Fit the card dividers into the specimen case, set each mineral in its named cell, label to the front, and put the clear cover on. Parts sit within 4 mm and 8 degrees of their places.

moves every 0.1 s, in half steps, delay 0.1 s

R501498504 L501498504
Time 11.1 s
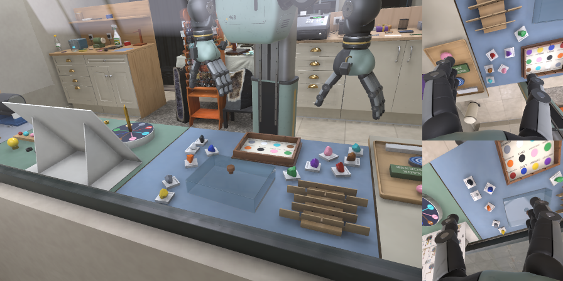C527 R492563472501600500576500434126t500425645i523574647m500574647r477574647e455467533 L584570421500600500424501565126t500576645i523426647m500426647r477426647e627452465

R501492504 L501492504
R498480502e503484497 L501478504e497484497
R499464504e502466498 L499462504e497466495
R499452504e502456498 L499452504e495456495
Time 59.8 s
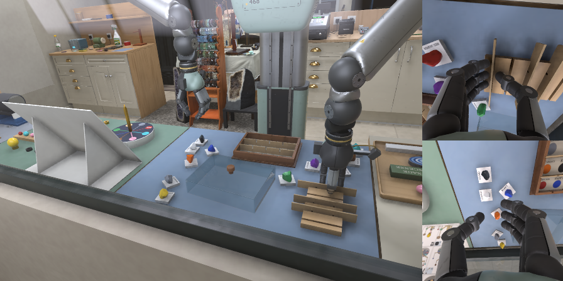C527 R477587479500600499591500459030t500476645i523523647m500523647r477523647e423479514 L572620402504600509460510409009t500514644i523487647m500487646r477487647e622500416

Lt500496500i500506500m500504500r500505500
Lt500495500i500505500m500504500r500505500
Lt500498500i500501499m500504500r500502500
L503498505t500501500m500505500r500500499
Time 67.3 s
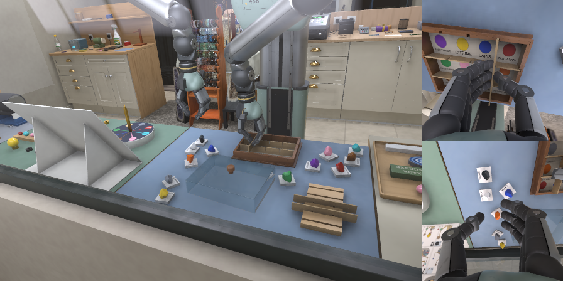C527 R477587479500600499591500459030t500476645i523523647m500523647r477523647e423479514 L527616470512599494408513538000t500509644i523494646m500493646r477493647e560501432

L504518499500500502500
L502518500
L502512500500500502500
hold
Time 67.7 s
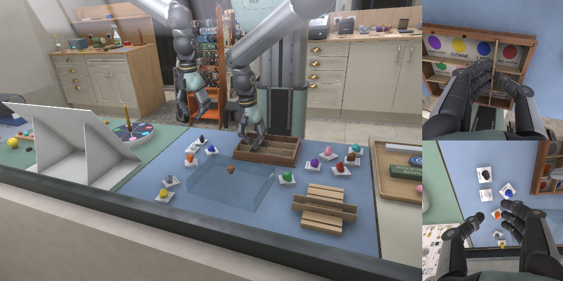C527 R477587479500600499591500459030t500476645i523523647m500523647r477523647e423479514 L528620470511599494408512538000t500509644i523494646m500493646r477493646e560504433

hold
hold
Lt500493497i500505498m500503499r500505498
Lt500500499i500501500m500501500r500501500
Lt500501500i500499500m500499500r500499500
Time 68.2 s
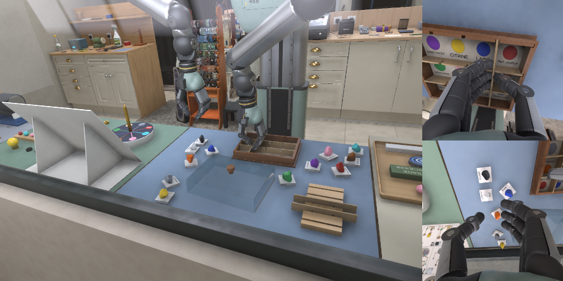C527 R477587479500600499591500459030t500476645i523523647m500523647r477523647e423479514 L528620470510599494408512538000t500509645i523494647m500493646r477493646e560504432

hold
Lt500500499i500499500m500498500r500499500
Lt500501500i500499500r500498500
Lt500505500i500495500m500495500r500494500
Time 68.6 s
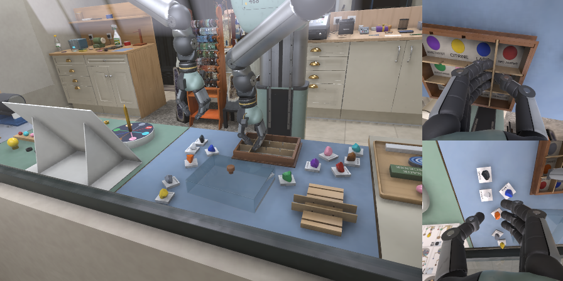C527 R477587479500600499591500459030t500476645i523523647m500523647r477523647e423479514 L528620470510599494408512538002t500511644i523492647m500491646r477491647e560504432

Lt500506500i500493500m500495500
Lt500505500
Lt500502500
L502494502
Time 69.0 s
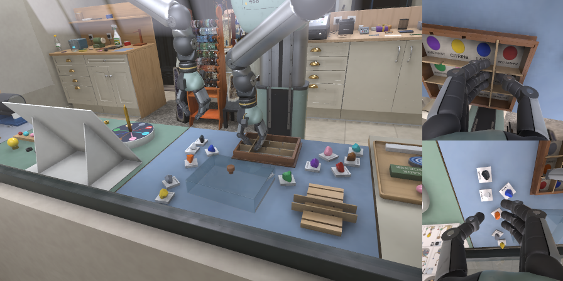C527 R477587479500600499591500459030t500476645i523523647m500523647r477523647e423479514 L528620470510599494408512538012t500516644i523486647m500487646r477486647e560504432

L502486502m500499500
L505476495500498500500
L509468484500492500500
L517466466500482502500
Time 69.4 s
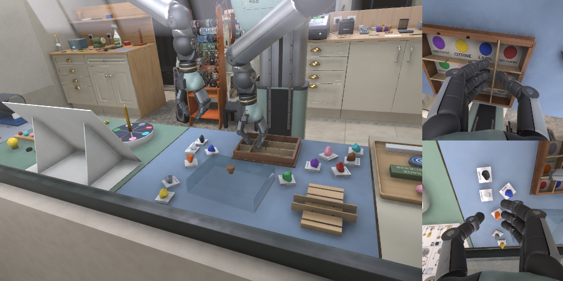C527 R477587479500600499591500459030t500476645i523523647m500523647r477523647e423479514 L528616469511599494408512537013t500516645i523485647m500486646r477486647e561502432

L529470443500470502500
L538480418502458500500
L545492403502448500500
L547498394500444500500
